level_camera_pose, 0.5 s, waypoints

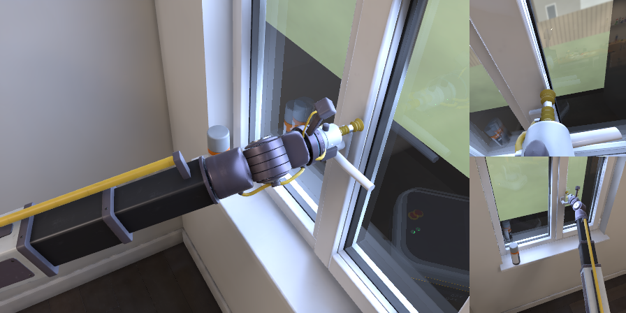R 222 504 630, 88 0 47, 47 0 -88, 40. Camera 1010, 0 68 73, 100 0 0
R556626408588500547547500412040

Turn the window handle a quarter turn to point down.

R566639390588500548548500412040
